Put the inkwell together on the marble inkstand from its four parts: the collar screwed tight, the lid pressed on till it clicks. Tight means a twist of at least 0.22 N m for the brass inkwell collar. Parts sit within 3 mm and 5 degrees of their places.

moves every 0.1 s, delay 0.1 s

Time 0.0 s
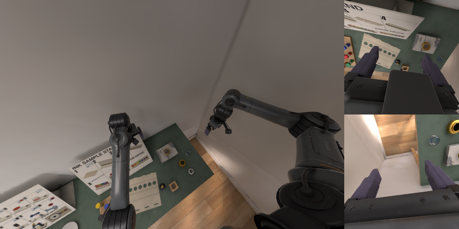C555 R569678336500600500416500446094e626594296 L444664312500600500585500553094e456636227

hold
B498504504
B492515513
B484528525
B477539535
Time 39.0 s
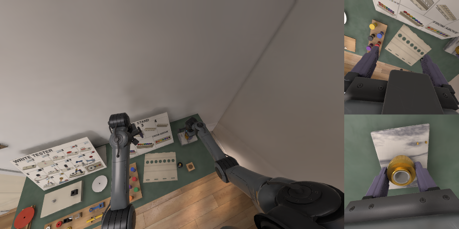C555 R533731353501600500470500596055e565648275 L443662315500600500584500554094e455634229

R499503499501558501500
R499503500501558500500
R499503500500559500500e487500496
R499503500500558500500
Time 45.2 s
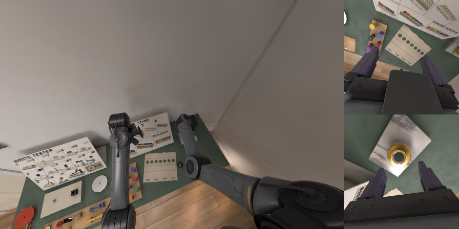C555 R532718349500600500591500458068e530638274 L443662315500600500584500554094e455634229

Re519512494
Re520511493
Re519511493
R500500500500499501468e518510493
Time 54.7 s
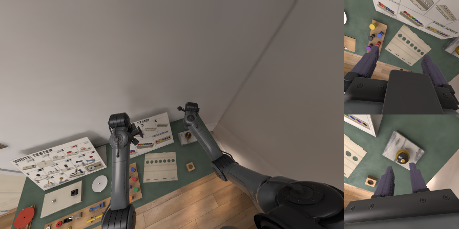C555 R528692356500600500551500586034e561647277 L443662315500600500584500554094e455634229

hold
hold
hold
hold
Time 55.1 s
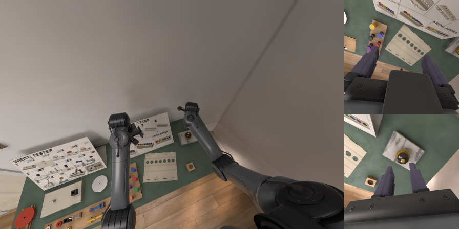C555 R528692356500600500551500586034e561647277 L443662315500600500584500554094e455634229

hold
hold
hold
hold
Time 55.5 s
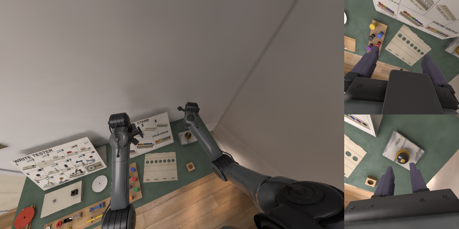C555 R528692356500600500551500586034e561647277 L443662315500600500584500554094e455634229

done
